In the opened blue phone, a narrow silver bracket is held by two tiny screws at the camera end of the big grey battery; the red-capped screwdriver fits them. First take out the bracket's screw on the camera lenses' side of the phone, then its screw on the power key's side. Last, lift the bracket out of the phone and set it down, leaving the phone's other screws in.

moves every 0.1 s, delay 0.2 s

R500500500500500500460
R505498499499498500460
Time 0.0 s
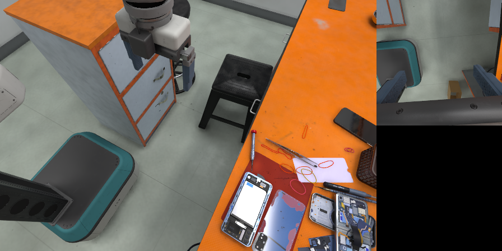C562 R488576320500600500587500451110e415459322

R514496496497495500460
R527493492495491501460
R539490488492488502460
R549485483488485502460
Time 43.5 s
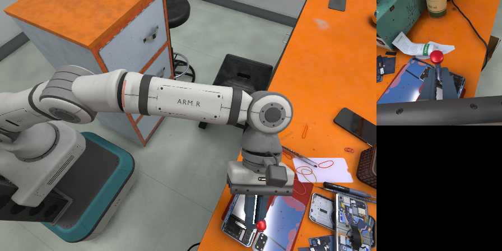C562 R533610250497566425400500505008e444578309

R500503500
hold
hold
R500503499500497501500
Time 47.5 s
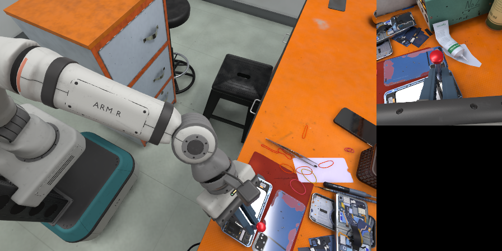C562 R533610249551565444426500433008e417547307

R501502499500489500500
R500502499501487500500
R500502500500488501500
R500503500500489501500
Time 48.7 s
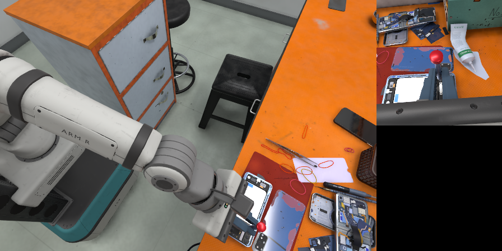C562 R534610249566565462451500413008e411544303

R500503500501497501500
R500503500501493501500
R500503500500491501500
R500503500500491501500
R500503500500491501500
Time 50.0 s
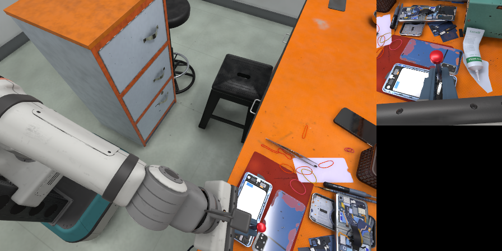C562 R534610249574565484479500402008e410545298

hold
R500503500500495501500
R501503499500490501500
R501503499501486501500
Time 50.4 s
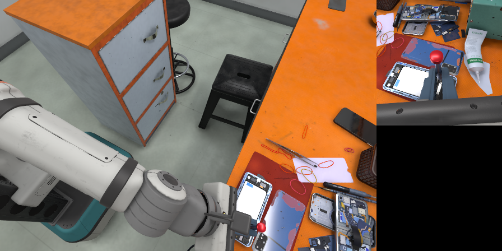C562 R534610249575565486481500402008e410545297

R501503500500485501500
R500503500500483501500
R500502500500482500500
R500503499500481500500
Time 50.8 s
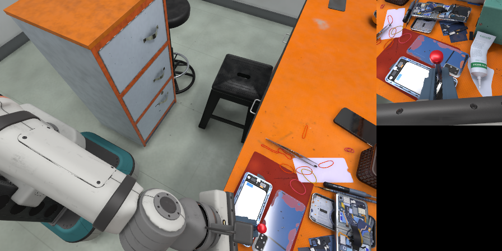C562 R534610249576565499498500400008e411547294

R501503500499481500500
R501503500499482501500
R501503500500483501500
R501503500500484501500
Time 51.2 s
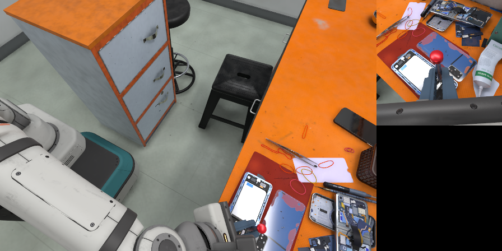C562 R534610249573565521528500404008e415554286

R500503500500485500500
R500503500499486500500
R501503500499486500500
R501503500499487501500
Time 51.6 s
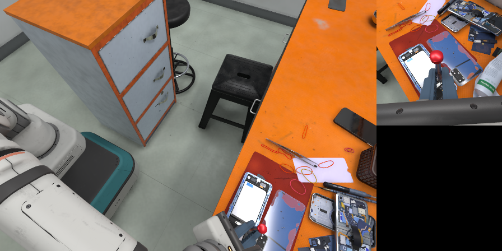C562 R534610249567565535546500411008e418559281

R501503500500488501500
R501503500500489500500
R501503500500490500500
R501502501500490500500
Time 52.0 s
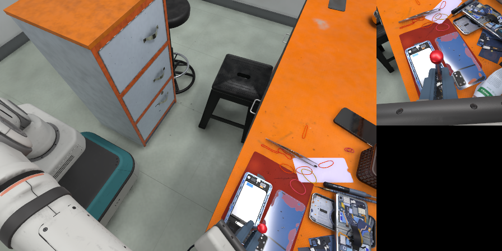C562 R534610249560565547562500421008e423568276

R501502501500491500500
R501503501500494500500
hold
hold
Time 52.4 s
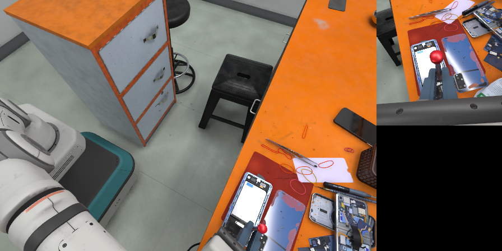C562 R534610249552565555573500431008e428579271

R501500501
R501497501499502500500
R501496501499510500500
R500495501500518500500
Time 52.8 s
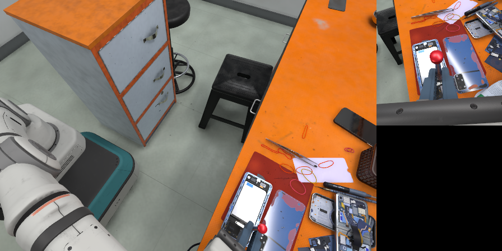C562 R534610249552565555573500431008e428579272

R499496500500523500500
R500498499499531500500
R500498500499540500500
R498497501499542500500
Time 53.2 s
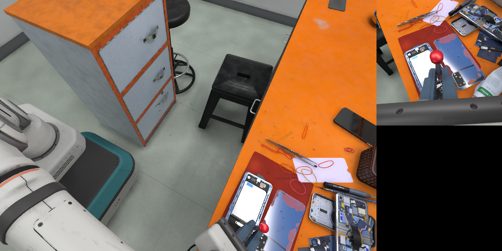C562 R534608249567565536547500412008e418560281

R498499500500537501500
R499499499500533501500
R500499500499530500500
R500498501499526499500
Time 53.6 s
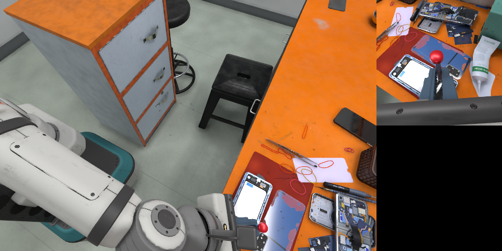C562 R534608249575566500500501400008e411548292

R501499500500522499500
R501500500501520500500
R500500500500520500500
R499500500500520500500
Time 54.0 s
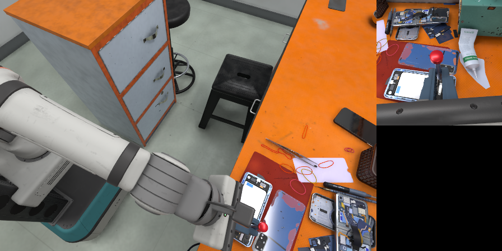C562 R534608249571566473465500406008e409544300

R500500499500523500500
R500501499500528500500
R500500499500531499500
R500500499499534499500
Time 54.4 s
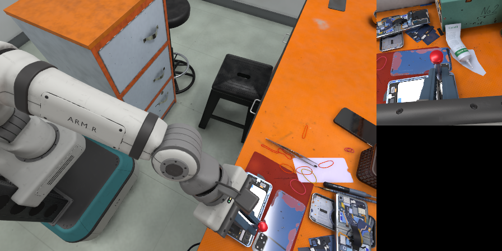C562 R534608249559566453438500422008e412545305

R500501499499540500500
R501502500500542500500
R500503500500537500500
R499503500499531500500
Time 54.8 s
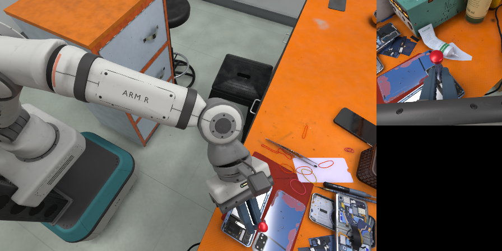C562 R534608249523566428405500470008e429558309

R499502501499525500500
R500502501500514500500
R499501500
hold
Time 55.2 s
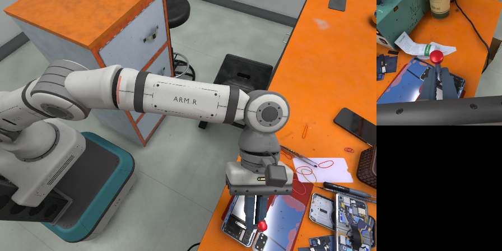C562 R533609250497566425400500504008e442575309

R500500500500500500500
hold
hold
hold
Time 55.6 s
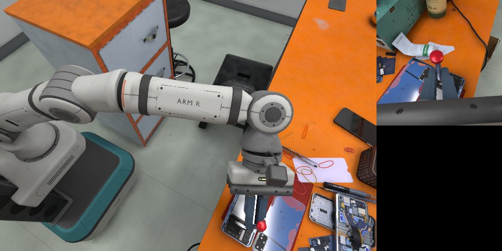C562 R533610250496566425400500505008e444578309

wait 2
R500502500
R500505499
R500504499500496500500
R499503499500492500500
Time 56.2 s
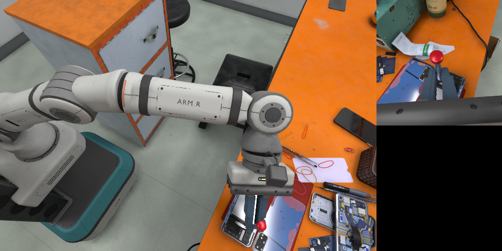C562 R533610250496566425400500505008e444578309

R499503500500489500500
R499503500501489501500
R499503500501488501500
R500503499501488501500
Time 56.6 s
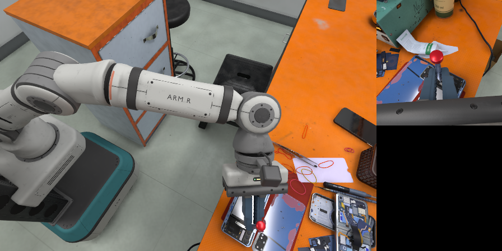C562 R533610250506565424400501493008e439570310

R500503499501487500500
R500503499501486501500
R499502500500485501500
R500502500500484501500
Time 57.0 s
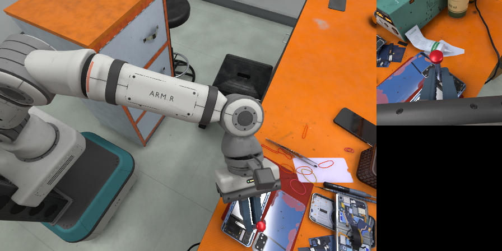C562 R533610250519565427403501476008e432561310

R500502499501482501500
R500502499501481501500
R500502499500481500500
R500502499500481500500
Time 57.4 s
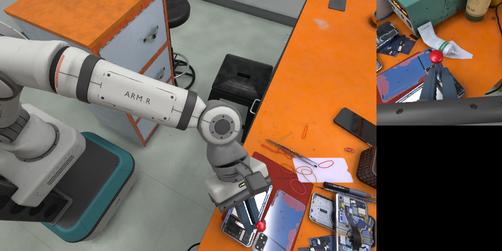C562 R533610249538565434413500450008e422552308

R500502499501481501500
R500502499501481501500
R500502500500483501500
R500502500500485501500
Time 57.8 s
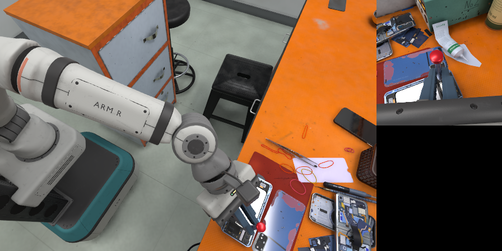C562 R533610249552565445428501431008e417548307

R500502499500486501500
R500502499500487501500
R500502499500489501500
R501502500500490501500
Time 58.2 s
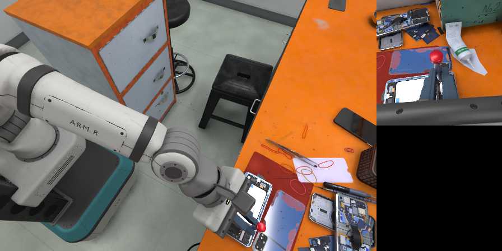C562 R533610249563565458444500417008e412545304

R501502500500489500500
R500502500500489500500
R500502499500489500500
R500502499500490501500
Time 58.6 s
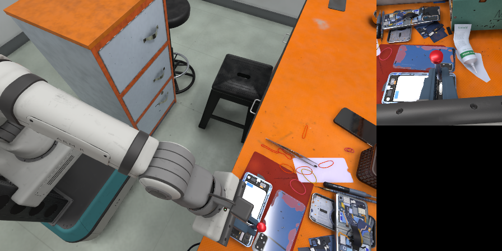C562 R534610249569565469458501409008e411544302

R500502499500490501500
R501502500500489501500
R501502500500488501500
R500502500500488501500
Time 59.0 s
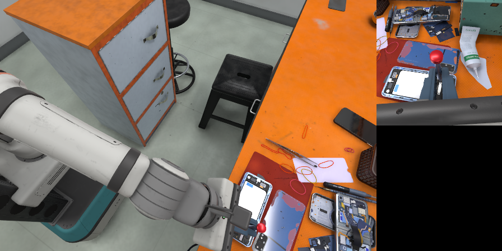C562 R534610249573565479472500404008e410544300

R500503500500487501500
R500503500500485501500
R501503500500483501500
R501503500500482500500
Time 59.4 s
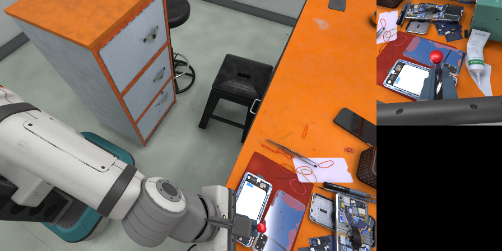C562 R534610249575565495493500400008e410546295

R501502500500481500500
R501502500500480501500
R501502500500480501500
R501503500500481500500
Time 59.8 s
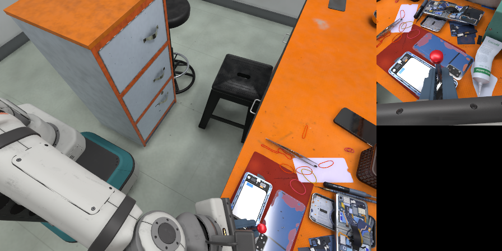C562 R534610249574565515519500402008e413551289

R500503500500482500500
R500503500500483500500
R500503500500484501500
R501503500499485501500
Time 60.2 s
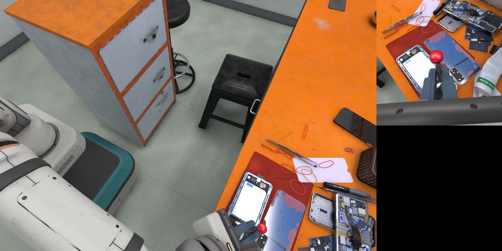C562 R534610249569565531541500409008e416556283

R501503501499486501500
R500503501500487500500
R500503500500488500500
R500503500500489500500
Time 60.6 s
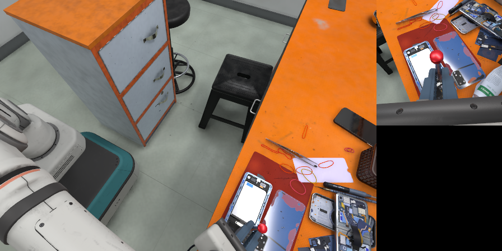C562 R534610249561565544559500419008e421565278

R501503500500489501500
R501502501500490501500
hold
hold
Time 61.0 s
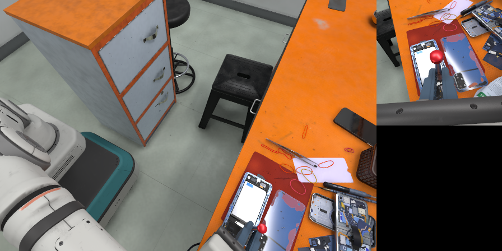C562 R534610249553565554571500430008e426575273

hold
R501500501500499500500
R501497501500501500500
R501496500500509499500
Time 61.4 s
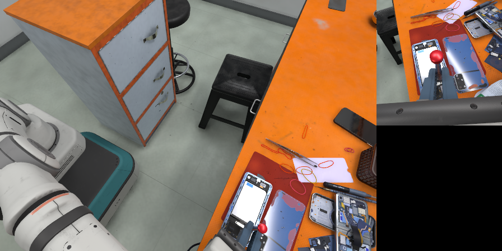C562 R534610249551565555573500432008e428580271

R500495500500519499500
R499496500500524500500
R499498501499531501500
R499499500499539501500
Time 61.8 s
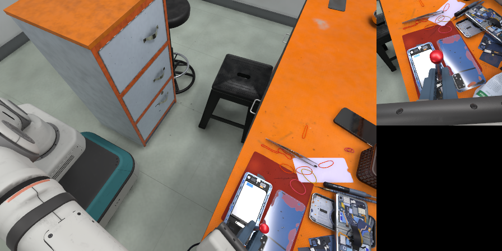C562 R534608249561565546560500420008e424570275

R498497501499541500500
R499499500500537500500
R499499499500533500500
R499499499499530500500
